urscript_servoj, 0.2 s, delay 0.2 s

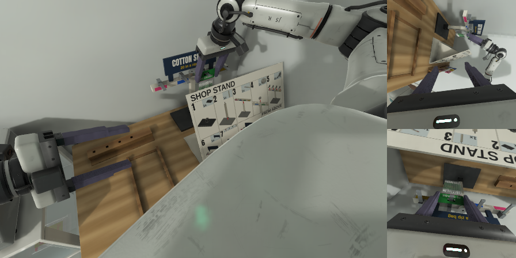R joints 110 82 -106 99 -98 76 -146, 487 -502 223, 33 -10 -94, 28 96 0, 75. L joints 65 37 -75 107 117 -40 -124, 394 -94 250, -11 -92 -38, 24 -39 89, 85. Torso joints 390. Base. Head -46 50. Camera 124 -55 575, 45 -46 -76, -72 -70 0
servoj([1.9175, 1.4326, -1.8548, 1.7362, -1.7114, 1.3311, -2.5397]) # right
rq_move(106) # right
servoj([1.1319, 0.6425, -1.3113, 1.8712, 2.0366, -0.6937, -2.1663]) # left
rq_move(86) # left
set_torso([0.390])
set_base([0.000, 0.000, 0.0000])
set_head([-0.7970, 0.8673])

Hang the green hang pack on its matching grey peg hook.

servoj([1.9313, 1.4180, -1.8817, 1.7127, -1.7075, 1.3137, -2.5477]) # right
rq_move(109) # right
servoj([1.1346, 0.6427, -1.3102, 1.8722, 2.0377, -0.6949, -2.1638]) # left
set_torso([0.389])
set_base([0.000, 0.000, 0.0001])
